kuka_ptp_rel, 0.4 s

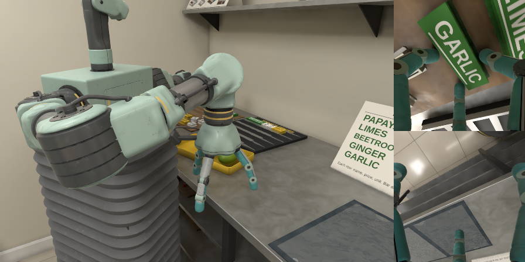R joints 100 31 -82 110 -120 123 128, 440 -109 189, 0 0 -100, 0 100 0, 142, tips 0 -82 147, 71 41 147, -71 41 147. L joints -58 69 77 44 -147 114 -39, 48 837 26, 0 0 -100, 43 90 0, 62, tips 0 39 146, 34 -19 147, -34 -19 146. Torso joints 342. Base. Camera 651 -606 523, -43 83 -36, 89 46 0

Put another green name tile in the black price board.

L: PTP_REL {A1 0.03, A2 0.02, A3 -0.04, A4 -0.07, A5 0.02, A6 -0.02, A7 -0.02}
L: GRIP(41.7)
L: SET_thumb({thumb_x 0.0, thumb_y -10.1, thumb_z 0.0})
L: SET_index({index_x -7.3, index_y 4.2, index_z 0.0})
L: SET_middle({middle_x 7.7, middle_y 3.8, middle_z 0.1})
